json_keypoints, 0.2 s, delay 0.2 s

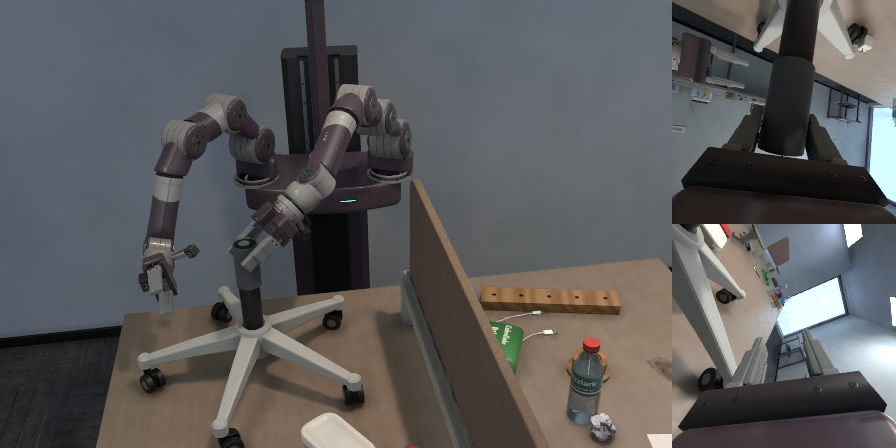R 638 -336 201, 97 25 -1, 6 -20 98, 50. L 653 -143 314, 45 -71 -54, 85 53 1, 58. Base. Camera 2008 120 1146, -87 -4 -49, -2 100 -5
{"right": {"points": [522.0, -365.0, 201.6, 636.3, -328.5, 166.5, 640.3, -342.6, 235.2]}, "left": {"points": [598.9, -58.1, 378.2, 686.3, -122.7, 314.1, 620.3, -164.2, 313.3]}, "base": [0.0, 0.0, 0.000]}

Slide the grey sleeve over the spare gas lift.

{"right": {"points": [522.1, -365.0, 201.6, 636.4, -328.5, 166.4, 640.5, -342.6, 235.1]}, "left": {"points": [599.7, -57.8, 329.7, 685.7, -123.3, 265.6, 622.5, -163.1, 264.8]}, "base": [-0.1, 0.0, 0.000]}
